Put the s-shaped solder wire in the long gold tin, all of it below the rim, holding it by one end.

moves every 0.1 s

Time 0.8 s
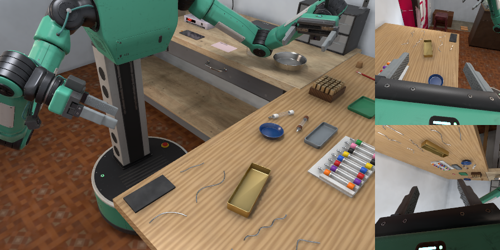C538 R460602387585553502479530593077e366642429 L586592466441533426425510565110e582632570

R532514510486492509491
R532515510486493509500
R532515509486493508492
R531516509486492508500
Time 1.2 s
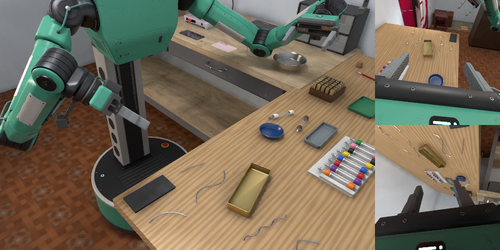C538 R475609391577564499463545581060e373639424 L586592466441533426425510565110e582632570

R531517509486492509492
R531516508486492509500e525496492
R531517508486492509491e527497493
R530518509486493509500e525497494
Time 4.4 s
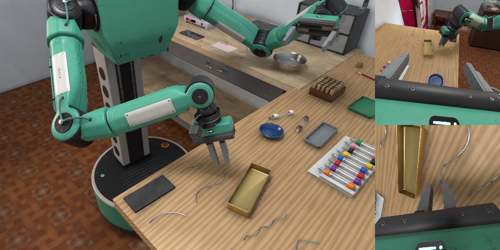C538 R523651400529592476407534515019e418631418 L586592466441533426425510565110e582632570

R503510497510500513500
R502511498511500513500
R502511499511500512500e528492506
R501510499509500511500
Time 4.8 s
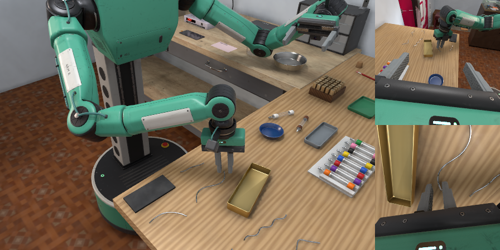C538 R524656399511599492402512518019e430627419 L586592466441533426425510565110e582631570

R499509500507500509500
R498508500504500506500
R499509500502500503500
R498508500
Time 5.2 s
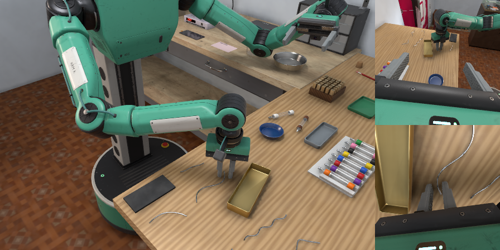C538 R525661399500600500402500519019e435625421 L586592466441533426425510565110e582631570

R498506500
R499503500
R499502500
hold
hold
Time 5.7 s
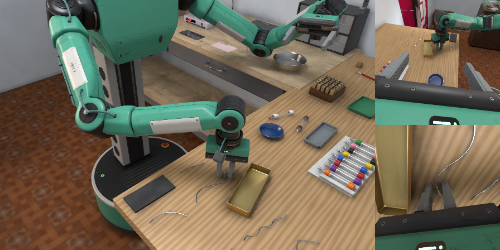C538 R525662399500600500402500519019e435625421 L586592466441533426425510565110e582631570

R499502500500500500481
hold
hold
hold
R498499501
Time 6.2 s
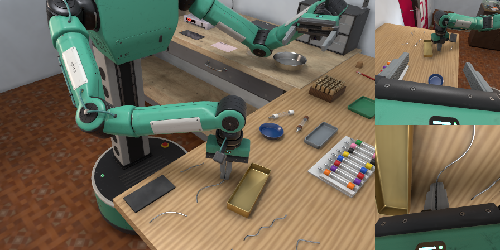C538 R525662399500600500402500519002e435625421 L586592466441533426425510565110e582631570

R498493501
R499485501
R499478500e502485493
R499476500e500479490
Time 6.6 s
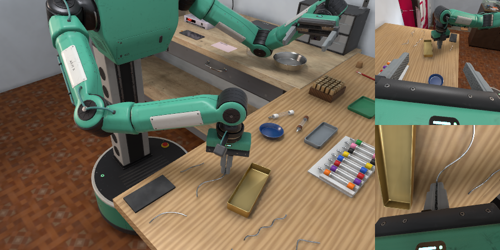C538 R525655399500600500402500519002e435622419 L586592466441533426425510565110e582632570

R498477500e499478490
R499484501e500483493
R499492500
hold
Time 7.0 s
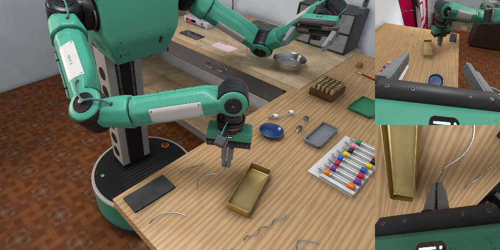C538 R525650399500600500402500519002e435615416 L586592466441533426425510565110e582632570

hold
hold
R509493499501496499500
R522488498501491499500
R535490497501487499500
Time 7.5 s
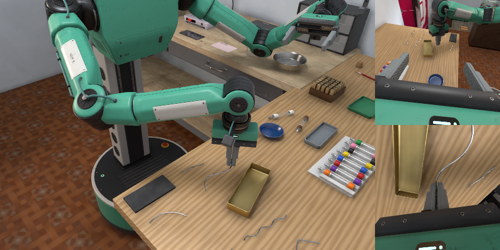C538 R530647398500600501401500512002e440612417 L586592466441533426425510565110e582631570

R541497497501485499500
R536507497501486499500
R526515497500489498500
R513519498500493498500
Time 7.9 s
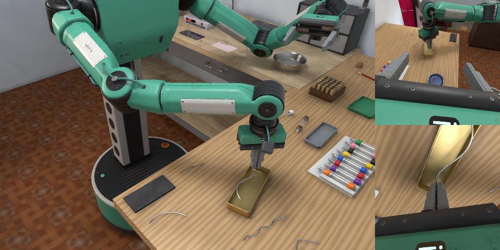C538 R544649397500600504400501494002e456604425 L586592466441533426425510565110e582632570

R503519499
R499517501500499499500
R499514501
R499510501
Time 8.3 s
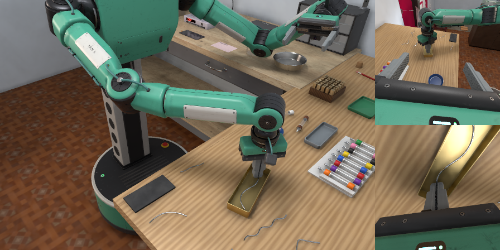C538 R547658396502600504401502489002e457607427 L586592466441533426425510565110e582632570

R498507501
L498499500
R498500500
hold
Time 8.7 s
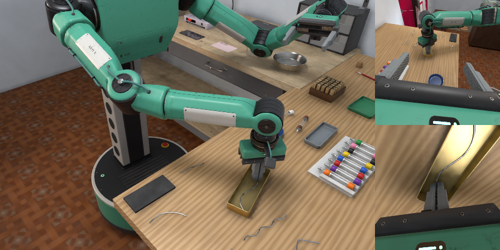C538 R547660396502600504401502489002e457607427 L586592466441533426425510565110e582632570

hold
R498499501500500500510
R498499501500500500508
hold
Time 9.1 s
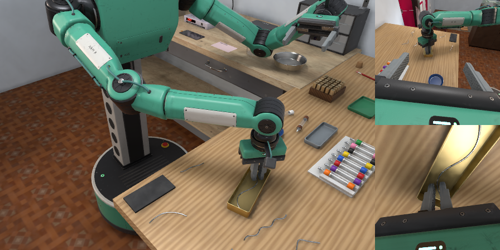C538 R547660397502600504401502489010e458607427 L586592466441533426425510565110e582632570

R498499500
R498497500
R498489500
R498480500
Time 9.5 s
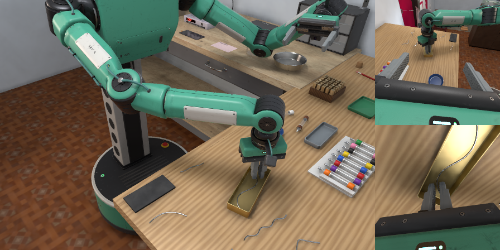C538 R547657396502600504401502489010e457607426 L586592466441533426425510565110e582632570

R497471501497500496500e493498493
R496465502494500492540e482503487
R492465503491500489540e473505482
R489466506489500487540
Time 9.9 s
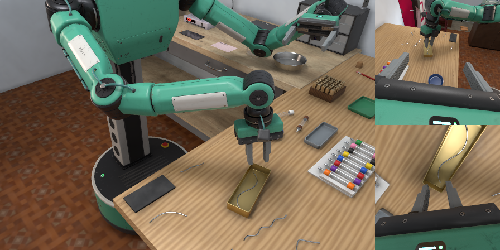C538 R545645397512599495401511489033e449607420 L586592466441533426425510565110e582632570

R485469510489500485540
R482471512489501485529
R480474513489501486500
R480477515489500486500
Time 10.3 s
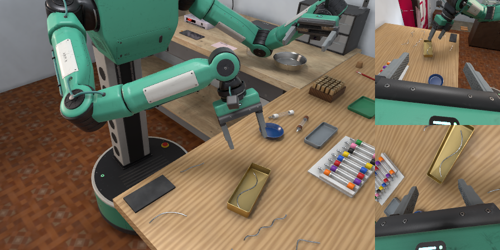C538 R537631403536590475407533485080e431611413 L586592466441533426425510565110e582632570

R481482514491500488500
R484487511493500491500
R491493506496500495500
hold
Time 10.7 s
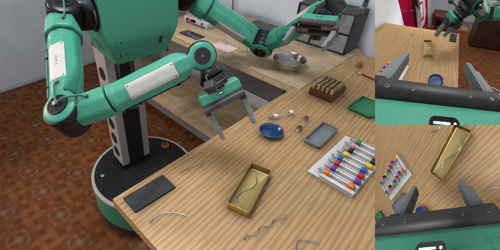C538 R532626407546582467411543481080e421614411 L586592466441533426425510565110e582632570

hold
hold
hold
hold
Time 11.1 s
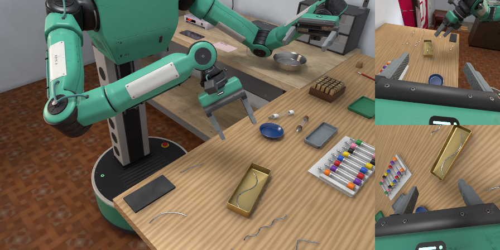C538 R532626407546583468411542481080e421614411 L586592466441533426425510565110e582632570

hold
hold
hold
hold
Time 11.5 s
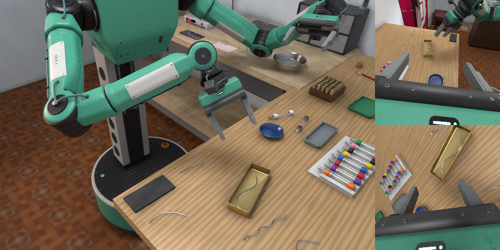C538 R532626407546583468411542481080e421614411 L586592466441533426425510565110e582632570

done
